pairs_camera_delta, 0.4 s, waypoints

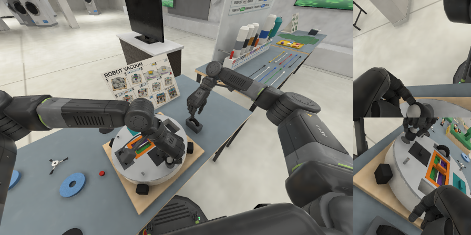R 102 -16 612, -1 67 74, -75 49 -45, 19, tips 15 23 124, 15 70 126, 7 44 74, -10 40 66, -22 39 60. L -25 158 439, -13 63 76, -95 -30 9, 16, tips 15 -25 124, 15 -67 125, 6 -45 63, -10 -43 55, -22 -42 51. Base. Head -11 46. Camera 1381, 1 -67 -75

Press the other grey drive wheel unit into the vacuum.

R: position x=-1 y=+0 z=+0 rotation rx=+0.2 ry=+0.6 rz=+0.4 grip=+1 thumb thumb_x=+0 thumb_y=+0 thumb_z=+0 index index_x=+0 index_y=+0 index_z=+0 middle middle_x=+0 middle_y=-1 middle_z=-1 ring ring_x=+0 ring_y=+0 ring_z=+0 little little_x=+1 little_y=+0 little_z=-1 | L: position x=+3 y=+2 z=+1 rotation rx=+0.0 ry=+0.3 rz=+0.0 grip=-14 thumb thumb_x=+2 thumb_y=-22 thumb_z=-7 index index_x=+3 index_y=+23 index_z=-8 ring ring_x=+0 ring_y=+1 ring_z=+0 little little_x=+0 little_y=+0 little_z=+0 | base forward=+0 left=+0 turn_left=+0.0
